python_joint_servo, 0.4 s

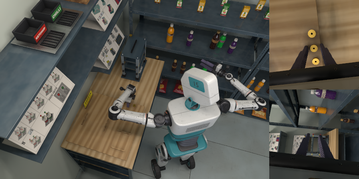R joints -43 75 38 120 -39 11 27, 523 -327 266, 86 50 -8, -8 -2 -100, 32. L joints 103 68 -119 111 -98 73 101, 420 370 25, 5 8 -100, 85 -53 0, 44. Torso joints 391. Base. Camera -533 555 1727, 53 -13 -83, -25 -97 -1
right.servo_j([-0.756, 1.301, 0.658, 2.102, -0.677, 0.193, 0.466])
right.gripper.move(0.032)
left.servo_j([1.794, 1.193, -2.082, 1.933, -1.703, 1.277, 1.767])
left.gripper.move(0.044)
torso.move(0.391)
base.move(0.000, 0.000, 0.000)

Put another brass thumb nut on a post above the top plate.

left.servo_j([1.793, 1.192, -2.081, 1.933, -1.703, 1.277, 1.773])
left.gripper.move(0.004)
